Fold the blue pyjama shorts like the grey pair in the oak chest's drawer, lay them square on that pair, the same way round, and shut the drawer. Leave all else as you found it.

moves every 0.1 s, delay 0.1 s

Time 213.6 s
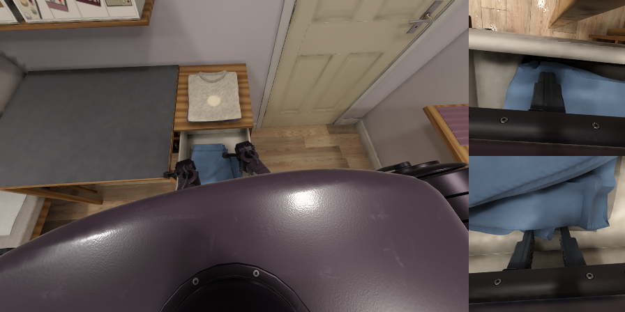C567 R510715325501600500494500600032e546621253 L441713304486599499494500600000e447621225

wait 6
R501503499500500500492
hold
hold
hold
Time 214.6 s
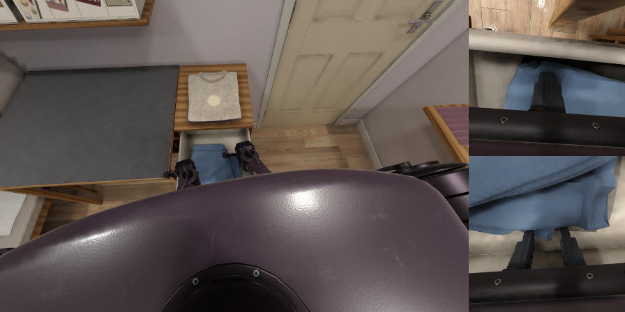C567 R510715325501600499493501600025e546621253 L441712304486599499494500600000e447621225

hold
hold
R501502499501500500495
hold
R501503499
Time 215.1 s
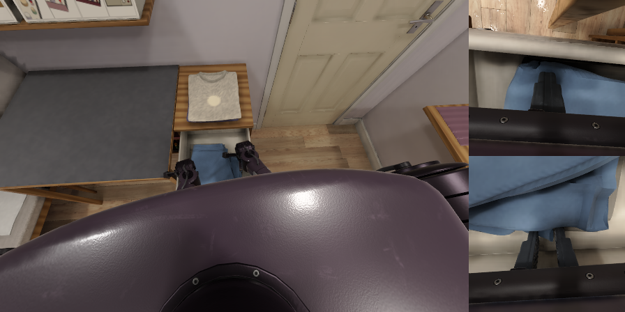C567 R510715325501600500493501600020e546621252 L441712304486599499494500600000e447621224

hold
R501503499501500499493
hold
R501503498500500500500
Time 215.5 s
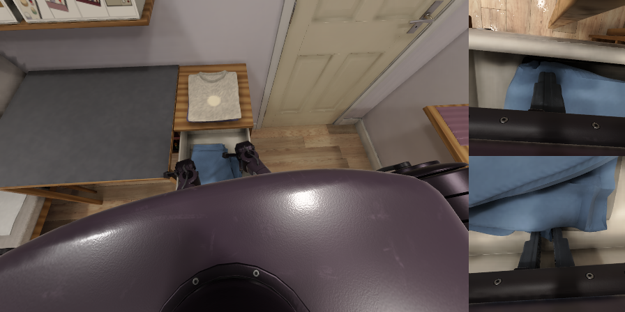C567 R510715325501600500493500600015e546621253 L441712304486599499494500600000e447621225

hold
R501503498500500500495
hold
hold
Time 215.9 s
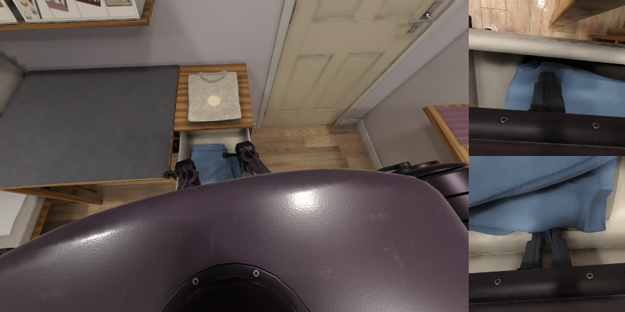C567 R510715325501600500493500600011e546621252 L441712304486599499494500600000e447621224

hold
R501503498500500499495
hold
hold
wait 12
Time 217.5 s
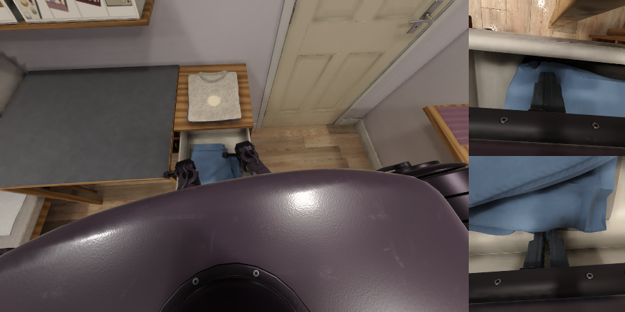C567 R510715325501600500493500600006e546621253 L441712304486599499494500600000e447621224

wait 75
R500499499
hold
R501499499
R501497500500501500500
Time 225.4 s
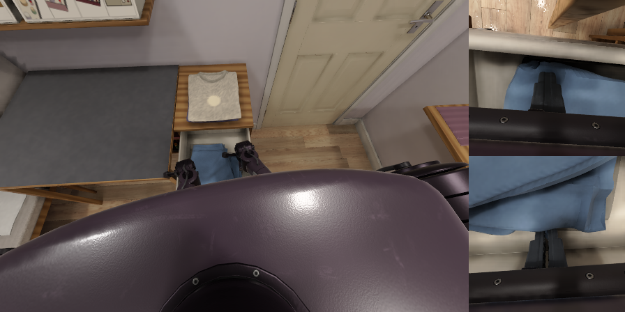C567 R510714325501600500493500600004e546621252 L442712304486599499494500600000e447621224

R500497502
R499498503
R500499504
R500499505
